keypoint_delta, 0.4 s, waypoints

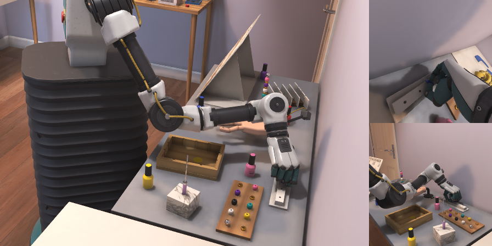R 337 743 979, 1 100 -2, 28 -3 -96, 1, tips 18 34 106, 18 57 108, 6 44 66, -10 40 59, -21 40 53. Camera 761, 4 50 87, 100 -7 0

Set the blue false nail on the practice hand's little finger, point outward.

R501494500501500497498500505t500503499i500496499m500501499r500503498l500501499
